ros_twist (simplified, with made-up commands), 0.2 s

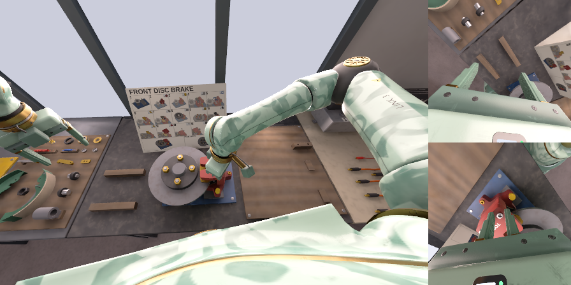R 313 -81 141, -1 1 -100, -72 69 1, 22. L 430 368 246, 0 0 -100, 53 -85 0, 89. Base. Head -12 54. Camera 117 -15 602, 57 -12 -81, -21 -98 0

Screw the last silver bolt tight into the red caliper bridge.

right_twist: {linear: {x: 0.001, y: 0.000, z: 0.001}, angular: {x: 0.05, y: -0.01, z: 1.81}}
right_gripper: {position: 0.022}
left_twist: {linear: {x: 0.000, y: 0.000, z: 0.000}, angular: {x: 0.00, y: 0.00, z: 0.00}}
left_gripper: {position: 0.089}
cmd_vel: {linear: {x: 0.000, y: 0.000}, angular: {z: 0.00}}
head: {pan: 0.00, tilt: 0.00}
